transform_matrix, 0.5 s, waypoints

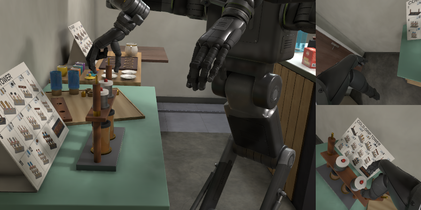R 430 -272 269, 0 0 -100, 88 -48 0, 57, tips 15 11 124, 24 83 126, 7 83 125, -10 41 63, -22 39 57. L 511 200 344, 0 0 -100, -100 0 0, 96, tips 15 12 123, 21 -106 124, 4 -106 125, -13 -107 122, -28 -104 102. Base. Camera 1139 632 528, -70 -65 -31, -69 72 4
right matrix: 0.477 0.879 0.003 0.430 0.879 -0.477 0.004 -0.272 0.004 0.001 -1.000 0.269; gripper: 0.057; thumb: 0.015 0.011 0.124; index: 0.024 0.083 0.126; middle: 0.007 0.083 0.125; ring: -0.010 0.041 0.063; little: -0.022 0.039 0.057
left matrix: 0.001 -1.000 0.000 0.511 -1.000 -0.001 -0.001 0.200 0.001 0.000 -1.000 0.344; gripper: 0.096; thumb: 0.015 0.012 0.123; index: 0.021 -0.106 0.124; middle: 0.004 -0.106 0.125; ring: -0.013 -0.107 0.122; little: -0.028 -0.104 0.102
base: 0.000 0.000 0.000

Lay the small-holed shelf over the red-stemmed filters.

right matrix: 0.476 0.879 -0.002 0.430 0.879 -0.477 -0.003 -0.272 -0.004 0.000 -1.000 0.287; index: 0.023 0.083 0.126; ring: -0.010 0.041 0.066; little: -0.021 0.039 0.059
left matrix: 0.001 -1.000 -0.003 0.511 -1.000 -0.001 0.002 0.199 -0.002 0.003 -1.000 0.344
